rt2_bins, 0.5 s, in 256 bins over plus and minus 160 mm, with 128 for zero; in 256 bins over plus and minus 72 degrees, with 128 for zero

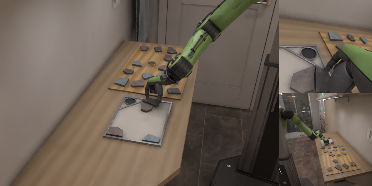R 342 -516 26, 18 -10 -98, -47 -88 1, 34, tips 15 12 124, 16 79 126, 6 45 63, -10 43 56. Base. Camera 1325 -73 732, -76 -39 -53, -46 89 1

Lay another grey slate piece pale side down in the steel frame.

0 128 124 128 127 128 128 205 128 128 128 128 128 128 128 128 128 128 128 128 128 128 128
